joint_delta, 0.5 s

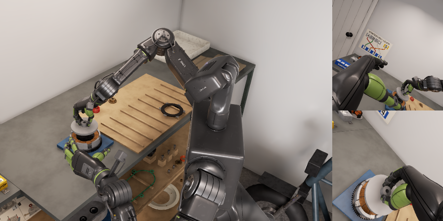R joints -52 141 45 110 70 -59 90, 528 -220 129, 0 -2 -100, 96 -26 1, 18, tips 14 29 124, 23 61 125, 5 62 126, -10 43 56, -22 42 51. L joints 23 46 -3 140 65 -50 80, 408 108 304, 16 -96 -24, -97 -10 -24, 96, tips 15 12 123, 21 -106 124, 4 -106 125, -13 -107 122, -28 -104 102. Torso joints 380. Base. Camera 135 987 1107, 4 -81 -58, -99 -11 9

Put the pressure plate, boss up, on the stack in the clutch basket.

R496502497505491499510486t503532487i498485494m500484492r500499500l501499501 L500500500500500500500500 B500500500
